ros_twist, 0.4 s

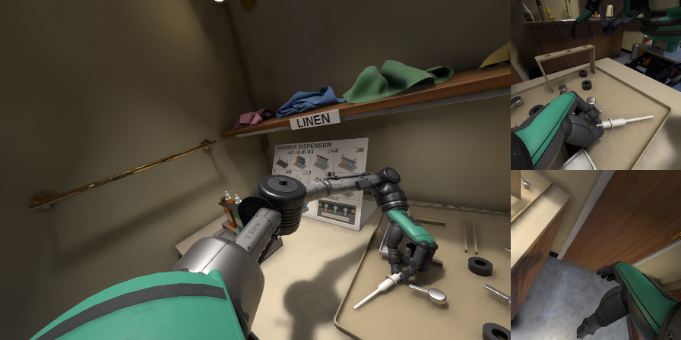R 448 -217 93, 0 0 -100, 100 1 0, 96, tips 15 -12 123, 21 106 124, 4 106 125, -13 107 122, -28 104 102. L 517 315 24, -57 -3 -82, -2 100 -2, 0, tips 15 -37 124, 17 -55 126, 7 -44 69, -10 -40 61, -21 -39 55. Base. Head 67 9. Camera 177 86 438, 32 91 -27, 88 -39 -27

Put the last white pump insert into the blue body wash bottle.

right_twist: {linear: {x: 0.000, y: 0.000, z: 0.000}, angular: {x: 0.00, y: 0.00, z: 0.00}}
right_gripper: {position: 0.096}
right_thumb: {thumb_x: 0.000, thumb_y: 0.000, thumb_z: 0.000}
right_index: {index_x: 0.000, index_y: 0.000, index_z: 0.000}
right_middle: {middle_x: 0.000, middle_y: 0.000, middle_z: 0.000}
right_ring: {ring_x: 0.000, ring_y: 0.000, ring_z: 0.000}
right_little: {little_x: 0.000, little_y: 0.000, little_z: 0.000}
left_twist: {linear: {x: -0.009, y: -0.004, z: 0.041}, angular: {x: 0.01, y: -0.03, z: 0.00}}
left_gripper: {position: 0.000}
left_thumb: {thumb_x: 0.000, thumb_y: 0.000, thumb_z: 0.000}
left_index: {index_x: 0.000, index_y: 0.000, index_z: 0.000}
left_middle: {middle_x: 0.000, middle_y: 0.000, middle_z: -0.009}
left_ring: {ring_x: 0.000, ring_y: -0.002, ring_z: -0.008}
left_little: {little_x: -0.001, little_y: -0.002, little_z: -0.005}
cmd_vel: {linear: {x: 0.000, y: 0.000}, angular: {z: 0.000}}
head: {pan: 0.00, tilt: 0.00}
